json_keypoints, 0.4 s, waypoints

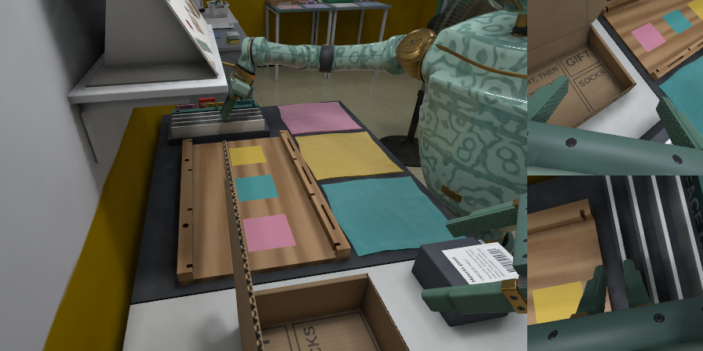R 593 -515 99, 48 -12 -87, -25 -97 -1, 22. L 601 273 243, 35 -61 -71, -87 -50 1, 110. Base. Camera 885 407 522, -35 -75 -57, -91 42 -1
{"right": {"points": [535.2, -501.3, 203.1, 598.4, -495.0, 99.1, 587.9, -536.0, 98.8]}, "left": {"points": [559.4, 346.9, 327.9, 545.0, 240.8, 243.2, 657.6, 305.9, 242.5]}, "base": [0.0, 0.0, 0.000]}

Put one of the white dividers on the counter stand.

{"right": {"points": [541.8, -514.3, 193.9, 605.3, -508.9, 90.1, 594.9, -549.1, 89.9]}, "left": {"points": [559.9, 346.6, 329.1, 544.7, 240.7, 244.4, 657.4, 305.4, 242.9]}, "base": [0.4, 0.1, 0.000]}
